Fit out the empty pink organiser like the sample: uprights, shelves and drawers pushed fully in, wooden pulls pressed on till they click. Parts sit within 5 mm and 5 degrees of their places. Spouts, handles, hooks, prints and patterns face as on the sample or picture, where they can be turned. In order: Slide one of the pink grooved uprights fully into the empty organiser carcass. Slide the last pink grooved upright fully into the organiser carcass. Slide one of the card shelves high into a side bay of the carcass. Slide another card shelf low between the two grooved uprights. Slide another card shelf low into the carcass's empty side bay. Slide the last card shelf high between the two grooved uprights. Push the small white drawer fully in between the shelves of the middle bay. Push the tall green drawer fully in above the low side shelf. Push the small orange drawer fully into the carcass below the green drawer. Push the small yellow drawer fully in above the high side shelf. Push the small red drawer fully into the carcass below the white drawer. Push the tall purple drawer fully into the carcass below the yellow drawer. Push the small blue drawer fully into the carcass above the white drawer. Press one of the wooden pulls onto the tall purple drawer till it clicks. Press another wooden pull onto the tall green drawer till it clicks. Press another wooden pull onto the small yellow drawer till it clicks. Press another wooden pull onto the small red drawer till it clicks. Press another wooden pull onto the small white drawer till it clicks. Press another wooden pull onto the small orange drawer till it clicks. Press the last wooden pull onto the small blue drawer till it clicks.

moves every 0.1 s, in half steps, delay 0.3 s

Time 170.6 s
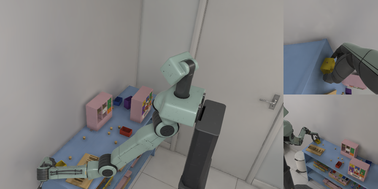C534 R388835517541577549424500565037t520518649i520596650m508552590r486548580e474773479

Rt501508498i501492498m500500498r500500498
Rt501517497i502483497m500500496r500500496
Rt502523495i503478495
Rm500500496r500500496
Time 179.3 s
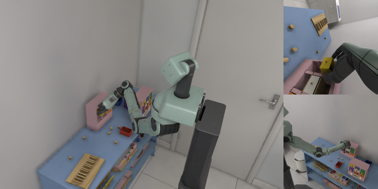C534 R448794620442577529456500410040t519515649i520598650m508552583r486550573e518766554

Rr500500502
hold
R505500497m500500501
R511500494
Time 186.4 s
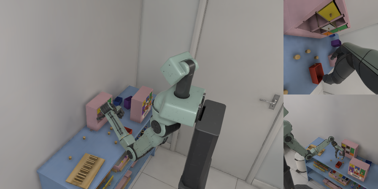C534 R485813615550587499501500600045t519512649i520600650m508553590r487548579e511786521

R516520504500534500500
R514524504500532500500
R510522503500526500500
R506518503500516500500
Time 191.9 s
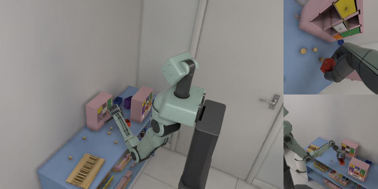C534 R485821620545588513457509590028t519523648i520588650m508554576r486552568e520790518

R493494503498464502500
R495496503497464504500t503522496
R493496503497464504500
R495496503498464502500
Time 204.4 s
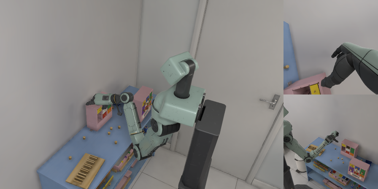C534 R440765597459577549410459487065t519498648i519613650m508552589r487549580e521789521

R476442468488534512500
R476444470490532513500
R476446470490532513500
R478446469490532513500
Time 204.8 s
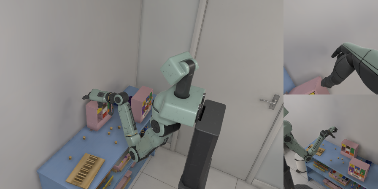C534 R434753591465578552414451514065t519498648i519613650m508552589r487549580e514788518

R478446469490532513500
R478446471490534513500
R478446471490534513500
R478446469490532513500
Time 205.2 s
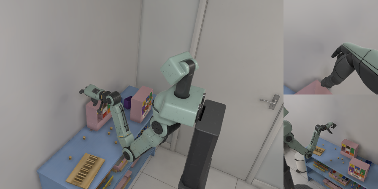C534 R430740584470579554426445539065t519498648i519613650m508552589r487549580e502785517

R478448469490532513500
R478448469490534513500
R478448469490534513500
R480446469490532513500
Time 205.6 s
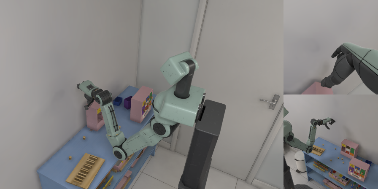C534 R425729577476580554444442560065t519498648i519613650m508552589r487549580e487777513

R480446469490532511500
R480448469490534511500
R481448467490532513500
R483448467490532513500
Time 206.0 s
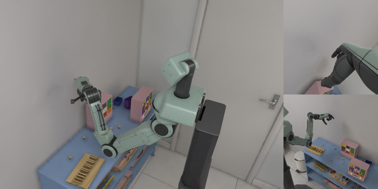C534 R421717570481582553468443576065t519498648i519613650m508552589r487549580e471766508

R484452471490530511500
R487466480495520507500
R492478487497512506500
R497490495498506502500
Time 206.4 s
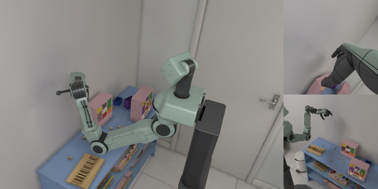C534 R417706563486585551494448585065t519498648i519613650m508552589r487549580e458753501

hold
R502500500500500500500
hold
hold
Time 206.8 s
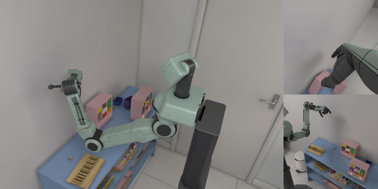C534 R415702560487586550503450586065t519498648i519613650m508552589r487549580e455749500

B500500498
B500500494
B500500489
R500500502 B500500484
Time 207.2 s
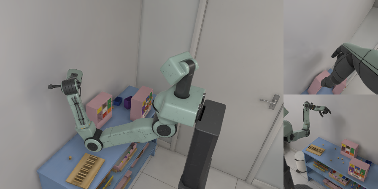C534 R415702560487586550503450586065t519498648i519613650m508552589r487549580e456749500

B500500480
R502500502 B500500475
B500500471
B500500468
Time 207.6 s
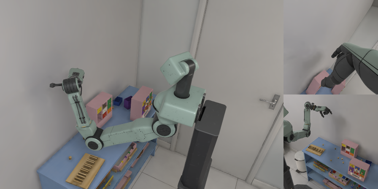C534 R419702566489586551506450586065t519498648i519613650m508552589r487549580e457749505

B500500464
B500500460
B500500457
B500500453
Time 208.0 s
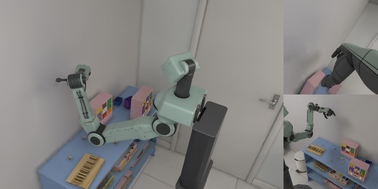C534 R428702579494586551514450585065t519498648i519613650m508552589r487549580e460749515

R502500502 B500500450
B500500447
B500500444
B500500441
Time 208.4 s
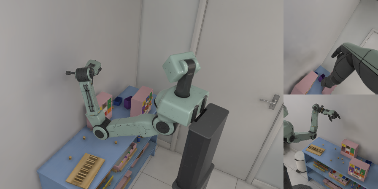C534 R446702598502586552527450582065t519498648i519613650m508552589r487549580e467749529

B500500439
B500500437
B500500435
B500500434
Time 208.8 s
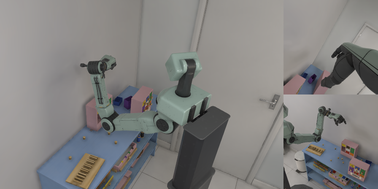C534 R470702617511586551541450576065t519498648i519613650m508552589r487549580e478749545

B500500432
B500500431
B500500430
B500500430
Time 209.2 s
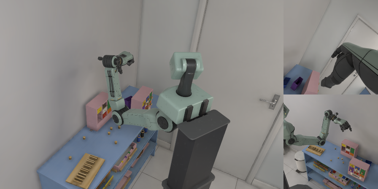C534 R496702631520586548554450567065t519498648i519613650m508552589r487549580e494749560

B500500430
B500500430
B500500430
B500500430
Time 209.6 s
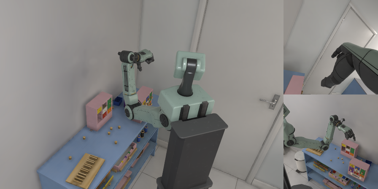C534 R531702641530586542567450554065t519498648i519613650m508552589r487549580e514749572

B500500432
B500500433
B500500435
B500500436
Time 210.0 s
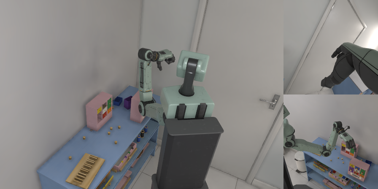C534 R567702643538586535578450538065t519498648i519613650m508552589r487549580e535749580

B500500439
B500500441
B500500443
B500500445
